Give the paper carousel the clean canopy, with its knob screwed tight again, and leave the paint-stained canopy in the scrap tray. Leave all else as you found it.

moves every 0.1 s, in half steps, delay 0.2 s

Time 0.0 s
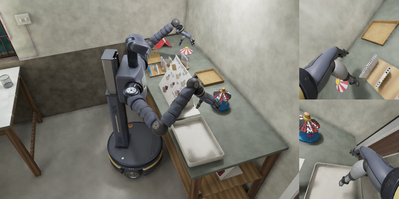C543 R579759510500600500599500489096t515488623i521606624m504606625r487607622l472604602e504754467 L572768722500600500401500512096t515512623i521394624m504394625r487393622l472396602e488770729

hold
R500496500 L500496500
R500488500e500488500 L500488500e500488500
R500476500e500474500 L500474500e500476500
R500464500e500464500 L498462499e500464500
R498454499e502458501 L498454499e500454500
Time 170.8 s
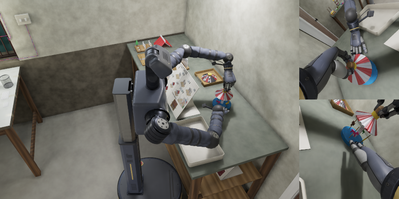C543 R611817540503600504554495584029t555604574i527644597m504653602r482645597l460623585e571754444 L626777576501600499498501600019t515470624i524437625m506436625r490457556l478458551e552716607

L502506502500506502500
hold
hold
L502504502502512502500
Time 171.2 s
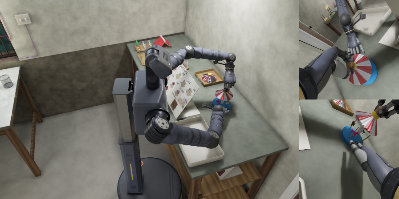C543 R611817540503600504554495584029t555604574i527644597m505653602r482645597l460623585e571754444 L627777576501600499510501600019t515470624i524437625m506436625r490457556l478458551e556717604

L502504502502526502500
L504506502500540502500
Rm500486513 L504504504500548502500t496491497
L502504502500544502500
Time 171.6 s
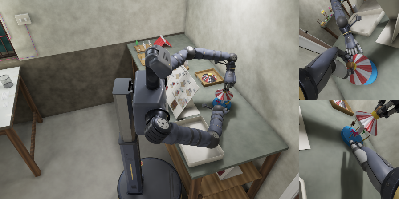C543 R611817540503600504554495584029t555604574i527644597m505653602r482645597l460623585e571754444 L627777576500600500522500597018t516470624i524437625m506436625r490457556l478458551e559717602

L502504502502534502500
L500504502502518502500
hold
L500504504500502500500t498491498m501502500
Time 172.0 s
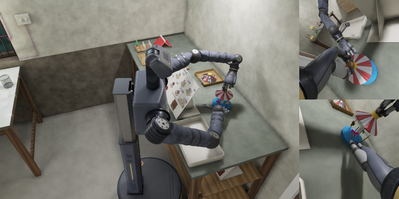C543 R612817540503600504554495584029t555604574i527644597m505653602r482645597l460623585e571754444 L627777576500600500549500587018t514469623i524436625m505438624r490457556l478458551e566718594

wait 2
Lt498494498i499504499
L500504504500498502500t499498500i500501500m500501500
Lt500501500i500499500m500499500
R498514494 L500502504t500502500i500498500m500498500
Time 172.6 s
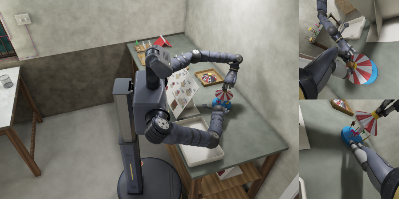C543 R611817540503600504554495584029t555604574i527644597m505653602r482645597l460623585e571754444 L627777576501600499550500587018t514469624i524436625m506438625r490457556l478458551e567718593

R498508494 L500496504t500503500i500497500m500496500
R498500492m500486514 L500488504t500504500i500496500m500495500e500484502
R498490490 L498472502t500512500i500488500m500486500r500501502l500501501e492480508
R498482484 L496458498500496500500t501520500i500481500m501476499r500502506l501502505e488476516
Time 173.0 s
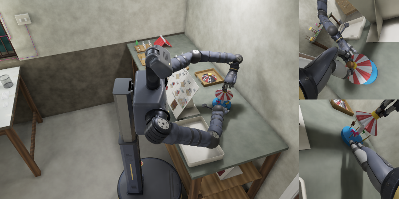C543 R611817540503600504554495584029t555604574i527644597m504653602r482645597l460623585e571754444 L627777577500600499550501587023t514472624i524433625m506434625r490457556l478458551e567718593

R496474474m499490509 L486448494500488500500t501519500i500482500m501478499r500501504
R496466466m499494504 L478442490500478500500m500490500l500501503
R492456462m500508492 L466438490500466500500t500506500m500499501r500500502l500500502
R485450458m500512488 L456436487500456500500
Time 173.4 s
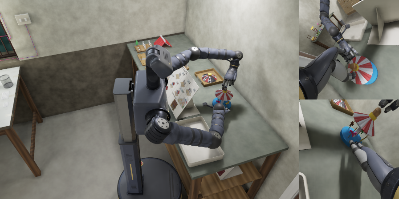C543 R611813537501600501554498584023t555604574i527644597m504641614r482645597l460623585e573752441 L626769577500600500546501589062t515490624i524415625m506411624r490459561l479460555e564713597

R475442458 L452440489500454500500r500500502l501500502
R466436460m500506494 L456448489500458500500r500500502
R462432460 L468464490498470500500r500500502l500500502
R458430459e507476452 L480478492498480500500
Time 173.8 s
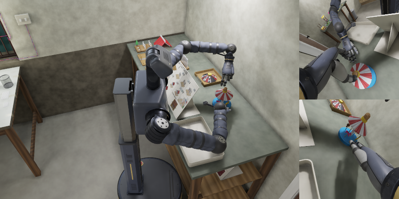C543 R608803529501600501554499584028t555604574i527644597m504651604r482645597l460623585e576747430 L617756574500600500518500598070t515496624i524411625m506410625r490459563l478461557e549708609

R462436464e504478460 L492490496r500501501l500500501
R468446470e504476470 Lr500501501
R476460480e502482480 L500500500500500502500
R484474486 Lr500500501
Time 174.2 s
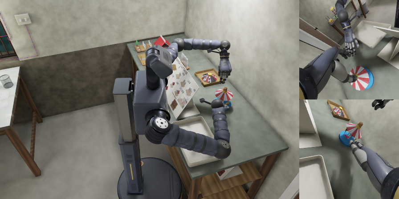C543 R600788521501600501555499584030t555604574i527644597m504654601r482645597l460623585e577742419 L613750573500600500502500600071t515496624i524411625m506410625r490459565l478461559e541707614

R492488494
hold
hold
hold
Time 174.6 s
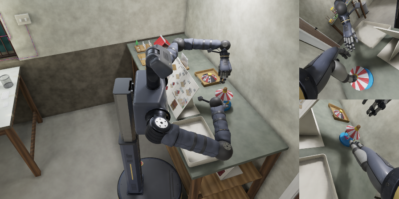C543 R596782517500600500554499584030t555604574i527644597m504654601r482645597l460623585e578739416 L612750573500600500502500600071t515496624i524411625m506410625r490460566l478461559e541707614

L500500500
hold
L498498500
hold
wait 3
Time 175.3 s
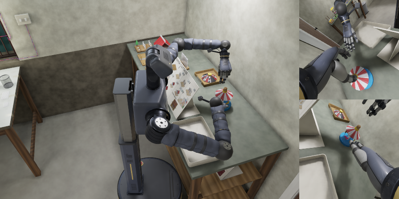C543 R596782517500600500554500584030t555604574i527644597m504654601r482645597l460623585e578739416 L612750573500600500502500600071t515496624i524411625m506410625r490460566l478461559e541707614

hold
hold
hold
hold
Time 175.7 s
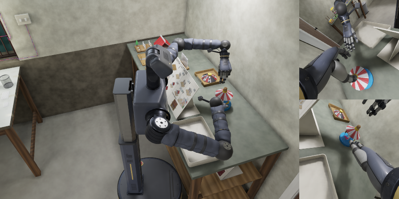C543 R596782517500600500554500584030t555604574i527644597m504654601r482645597l460623585e578739416 L612750573500600500502500600071t515496624i524411625m506410625r490460566l478461559e541707614

hold
hold
hold
hold
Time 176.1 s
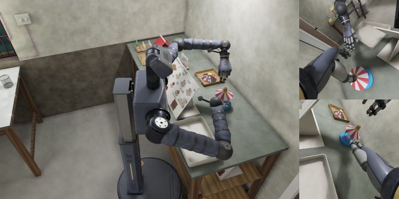C543 R596782517500600500554500584030t555604574i527644597m504654601r482645597l460623585e578739416 L612750573500600500502500600071t515496624i524411625m506410625r490460566l478461559e541707614

done
